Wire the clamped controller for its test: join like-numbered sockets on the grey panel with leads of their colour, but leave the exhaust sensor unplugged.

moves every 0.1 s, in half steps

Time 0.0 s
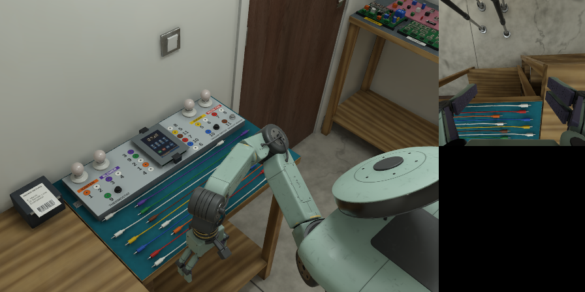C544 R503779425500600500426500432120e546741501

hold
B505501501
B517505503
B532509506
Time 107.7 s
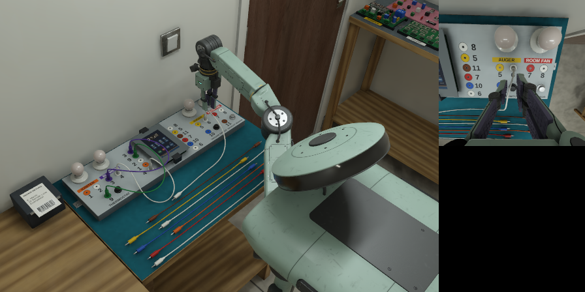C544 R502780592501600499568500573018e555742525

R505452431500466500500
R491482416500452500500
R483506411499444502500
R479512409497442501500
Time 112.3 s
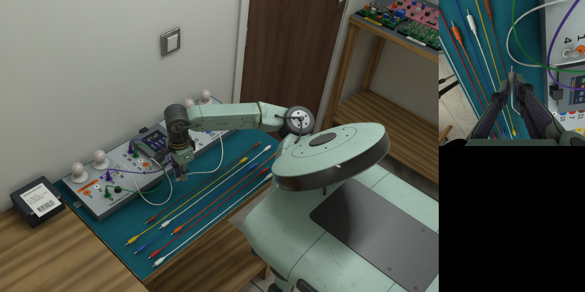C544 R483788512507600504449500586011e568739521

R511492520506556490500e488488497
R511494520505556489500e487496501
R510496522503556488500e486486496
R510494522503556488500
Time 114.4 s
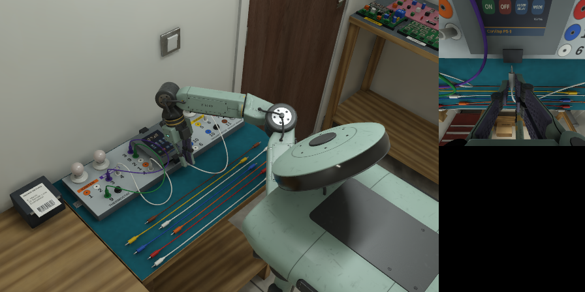C544 R485793532524594476570500571011e557738523

R495500507
R488498512502500501500
R488494512506500507500
R492488508511500511500
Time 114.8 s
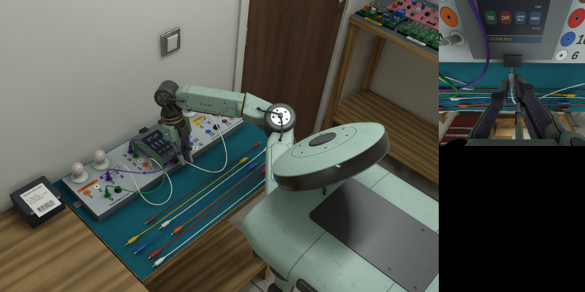C544 R483792534522595479570500571012e556738523

R492486508514500514497
R490486509514500514507
R487488510514500514500e522504500
R489490511514500514500e521520507
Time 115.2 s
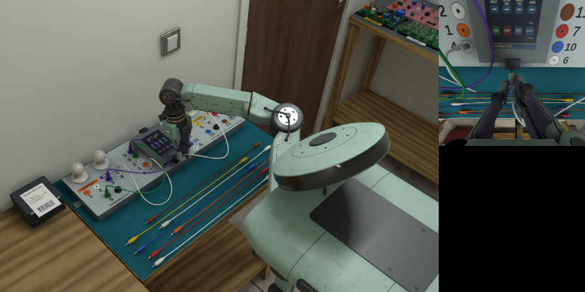C544 R482790535513598487570500571012e561737522

R489496511512500514500e517516505
R492498510511500511500e515504500
R492498508508500508500
R496496505506500507490
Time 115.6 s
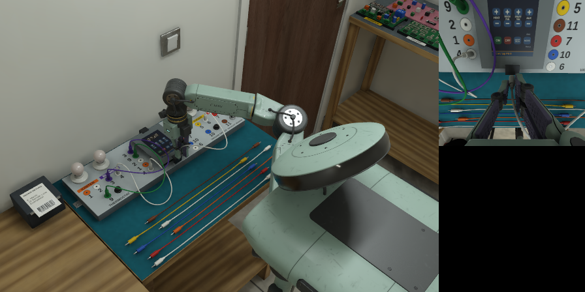C544 R480789537505600495570500571012e564739522

R499484502
R502464501
R503436503
R507420514499500497500
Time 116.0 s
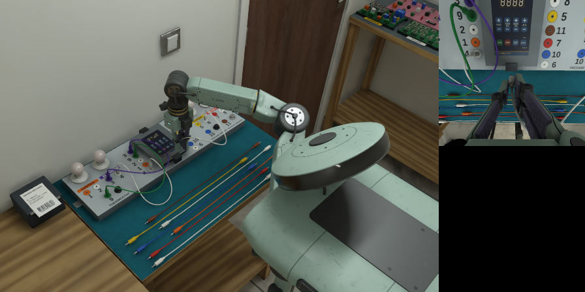C544 R480779538503600496570500571011e565736521

R527438544496500494500
R545472573494500493500
R552506582492500492500
R549530575494500493500
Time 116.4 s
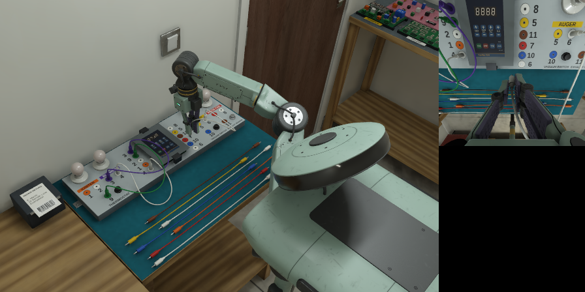C544 R489774553508599491570501571011e564735520

R531552545498500495500
R517566522
R504556506
R500536500
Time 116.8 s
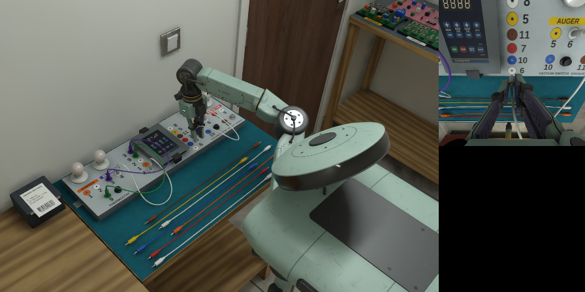C544 R492786557510599490570500571011e566741523

R500516500
R500506500
R500502500
hold
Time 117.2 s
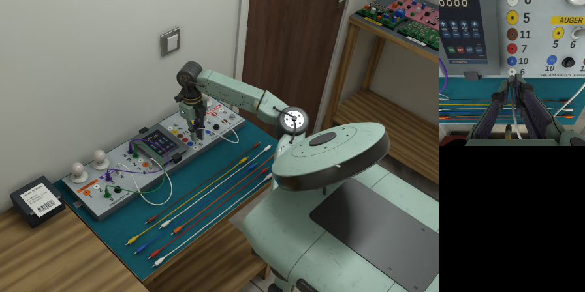C544 R493787557510599491570500571011e566742523

hold
hold
hold
R500510500
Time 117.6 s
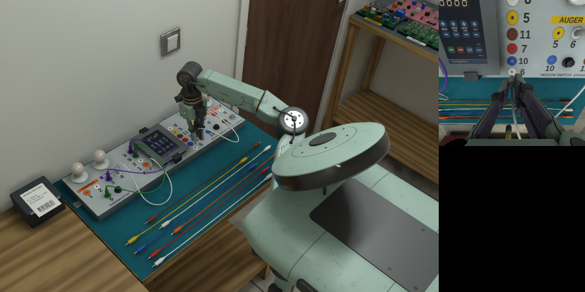C544 R492788557510599491570500571011e566742523

R500518500
R501520498
R501516498
R500512500
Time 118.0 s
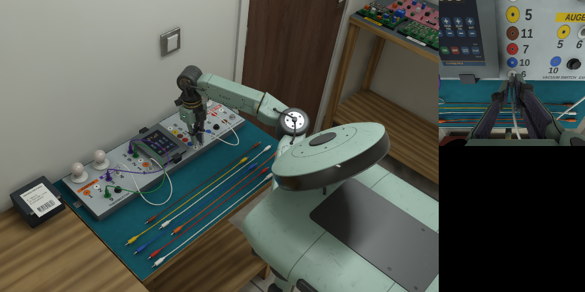C544 R493792557510599491570500571011e567743524

R499510502
R500510500
R500510500
R500514500
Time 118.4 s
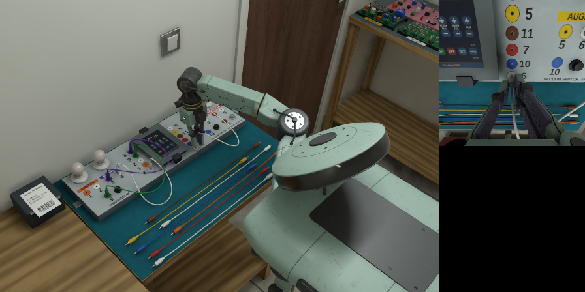C544 R493793557510599491570500571011e567744524

R500520500
R500528500
R500532500
R500532500
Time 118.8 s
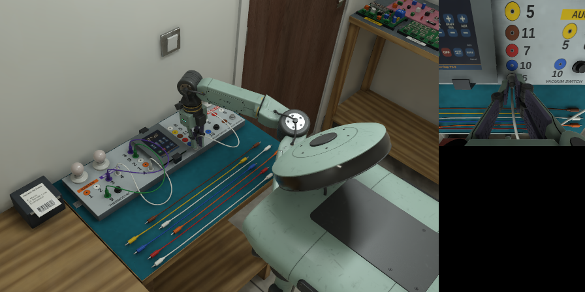C544 R493796557509599491570499571011e568745524

R500522500
R500512500
R500500500
R500496500
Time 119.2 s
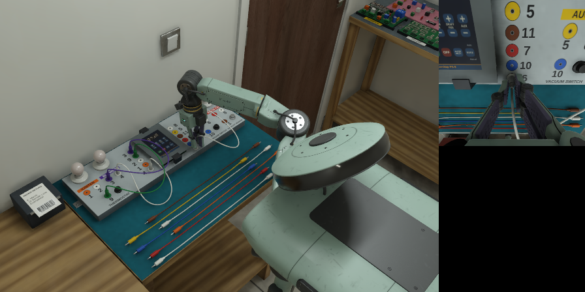C544 R493796557510599491570500571011e568745524

hold
R500494500
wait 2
R500494500500500500510
R500494500500500500507
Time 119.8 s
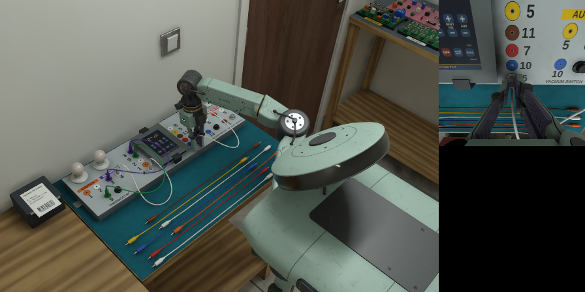C544 R493795557510599491570500571012e568745524

hold
hold
R500494500
R500476500
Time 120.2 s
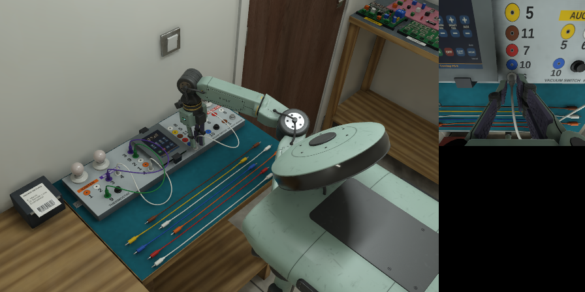C544 R493794557510599491570500571018e568745524

R503452497
R508436492
R518428488500506500500
R533428483500514500500
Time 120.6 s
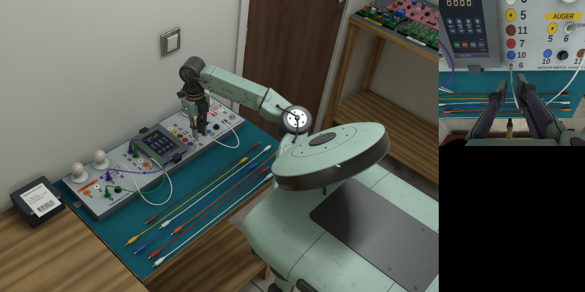C544 R495780555509599490572500569018e568739521

R546450484502528501500
R551480491503544503500
R555502499503552503500
R556508501504554502500e559498477
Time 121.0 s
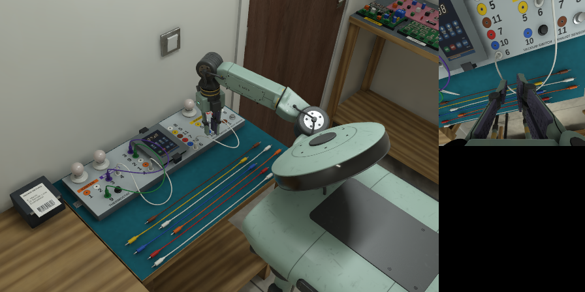C544 R507776554504600491591500542018e579734516

R554510501504556502500e556516484
R553512503504556502500e554518484
R553510503504554502500e553518483
R553508503504554500500e550522484
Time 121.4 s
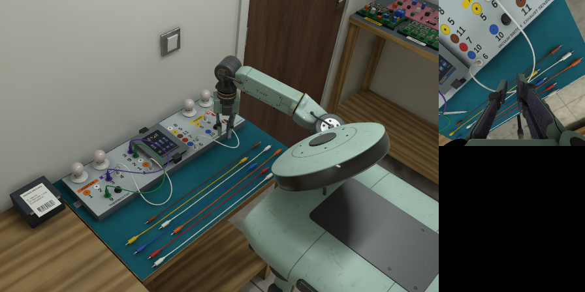C544 R517778554500600493600500507018e591737512

R553510503504554500500e548514479
R553510503503554499500e544504473
R553508503503554497500e542516478
R552508504503554497500e539518479
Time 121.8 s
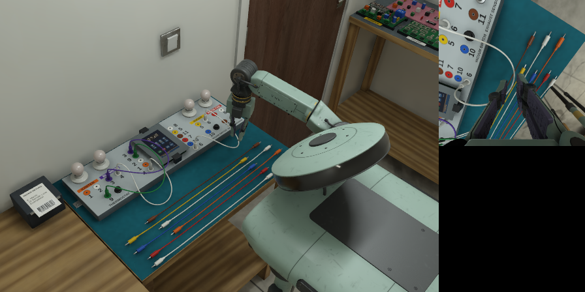C544 R528780554499600497594500467018e601740507

R552518504503554497500
R549528503503550497500
R540542502503540497500
R527560503503528499500
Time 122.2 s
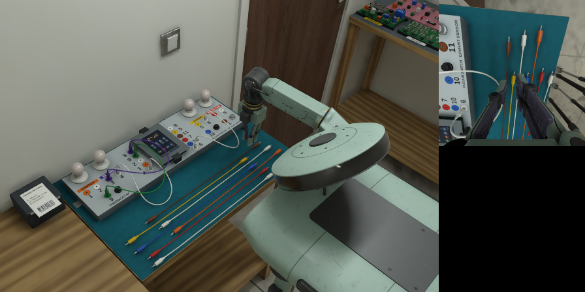C544 R539787555500600500575500434018e609742501

R516560502501516498500
R506546500
R500524500500502500500
R500512500
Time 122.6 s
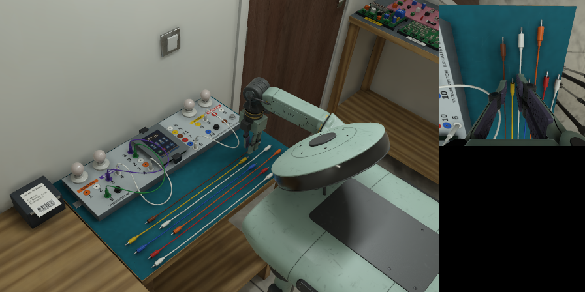C544 R541796555500600500571500430018e612745501

hold
hold
hold
R497510497
R496520494
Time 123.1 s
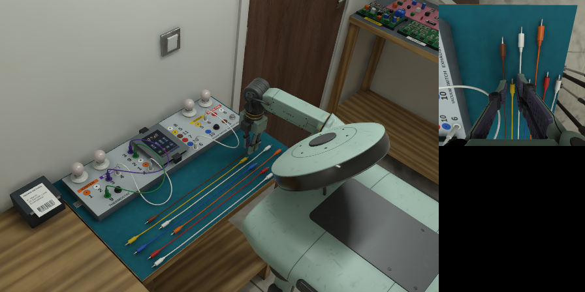C544 R540797555500600500571500430018e612746501

R495532491
R493536491
R489534485
R484524480
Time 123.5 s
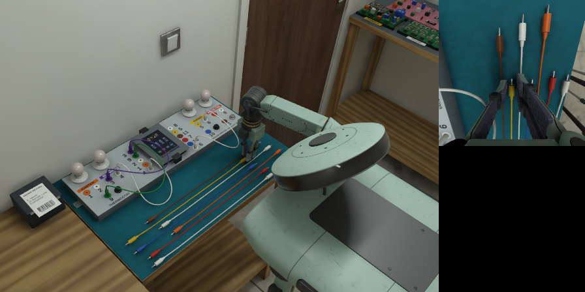C544 R539804553500600500571500430018e613748501

R479514478
R477506477
R482502482
R489500489500500500492
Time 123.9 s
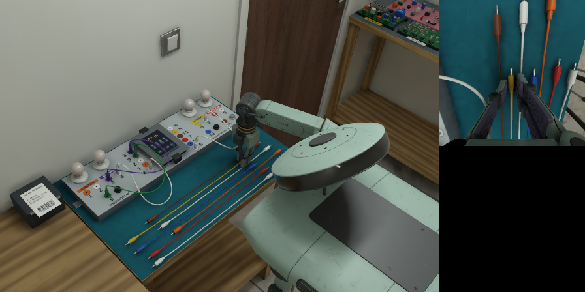C544 R535806548500600500571500430018e612748502

hold
hold
hold
R500498500
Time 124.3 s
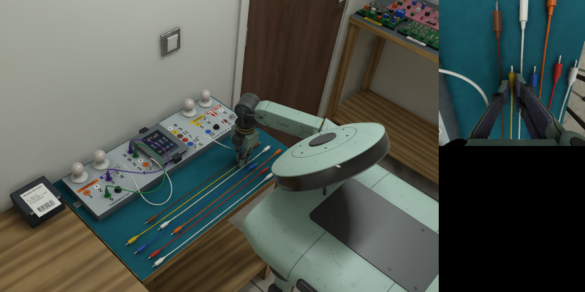C544 R534806548500600500571500430012e612748502

R502484501
R505466504499496502500
R515450517497484503500e500500500
R529444534494470504500
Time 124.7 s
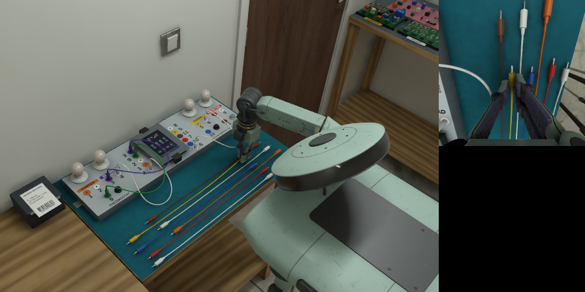C544 R535799549499600499574500433011e612747501

R543456548491456505500
R551474556491448505500
R553482561490444504500
R551486560488444504500e477492519
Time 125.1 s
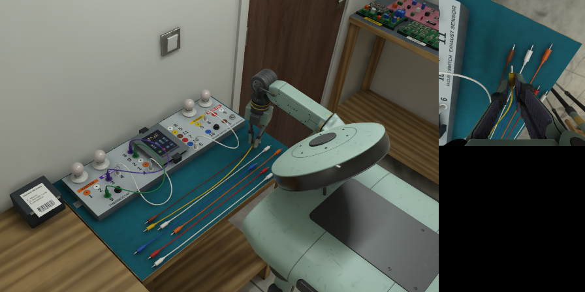C544 R546792561497600491594500465011e610751504

R543488557488444502500e470486520
R537490552489444500500e460480524
R520494545489444500500e451480529
R505494539490444498500e447490534
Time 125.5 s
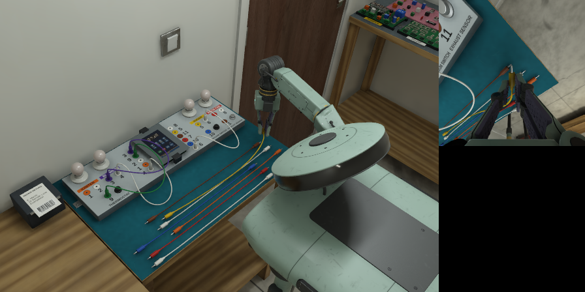C544 R554790572501598481600500505011e602747510

R493498532488442497500e444500535
R482504527489444495500e438484530
R478506528490444494500e434484529
R474506526492446494500
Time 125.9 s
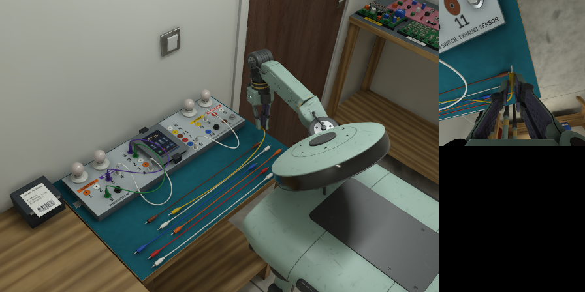C544 R551790578512596475589500545011e589745517

R471516527492450494500
R471526529494460493500e442506524
R472532530498474495500e449502518
R476532527501488498500e462508514
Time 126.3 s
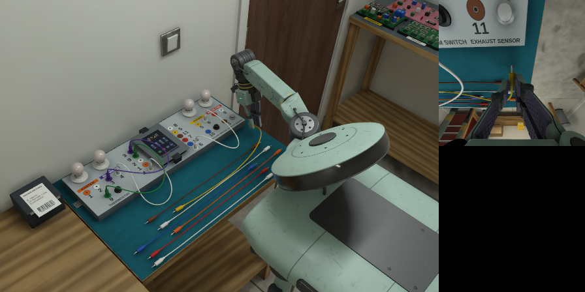C544 R545795585524594475572500570011e576746522

R482526518500494500500
R487518510500498500500
R493508506
hold
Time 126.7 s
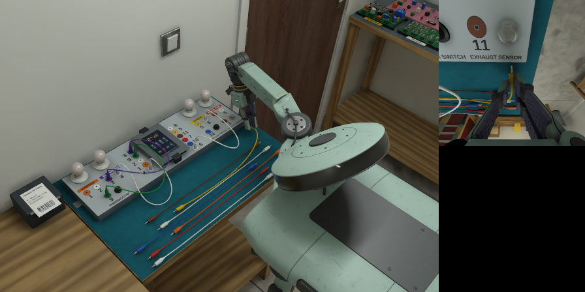C544 R542799587524594476570500571011e572749524

hold
hold
R495500507502500501500
R489498511503500503500
R487494510508500508500
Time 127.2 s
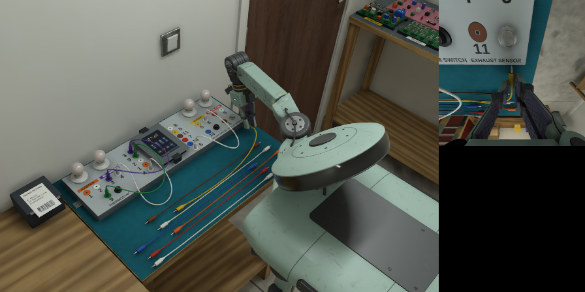C544 R541799589524594477570500571011e571749525

R492488508512500512500
R492486508515500515500
R490486509516500518497
R489488511516500518500
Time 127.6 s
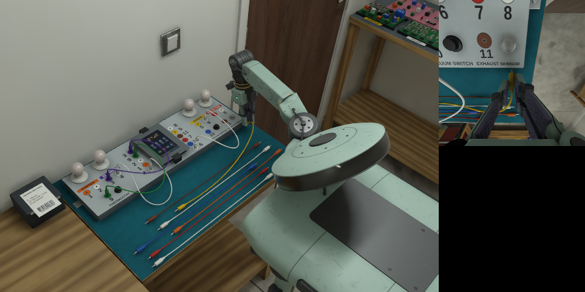C544 R539796590514598487570500571012e578747522

R492492510515500517500
R490496509515500517500
R490498509514500514500
R492498508509500510500
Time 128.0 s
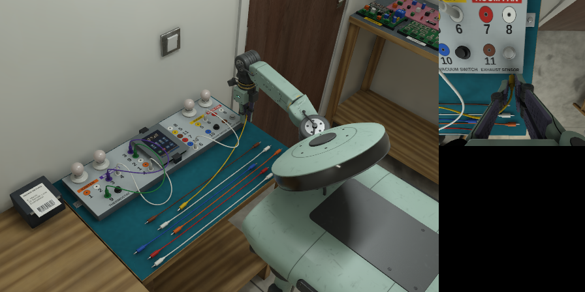C544 R537795592504600497570500571012e585746519

R496496505506500507494
R499484502505500504494
R501464498502500501494
R501436498
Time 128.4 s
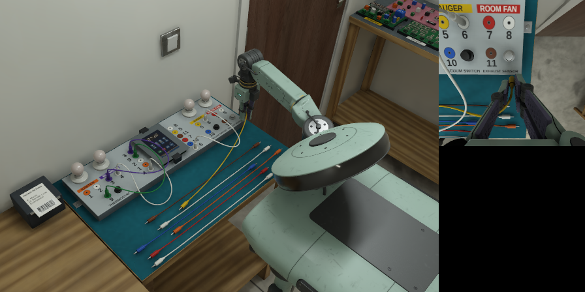C544 R536791593500600501570500571011e586745518

R494416500498502499500
R472414499498510499500
R444432494497518497500
R417462491494528493500
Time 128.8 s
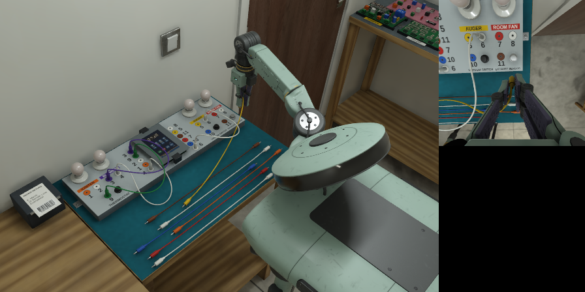C544 R531774592500600499575500566011e576738519

R396484489492536492500
R387500490492538494500
R388506488493538497500
R396518489493536497500
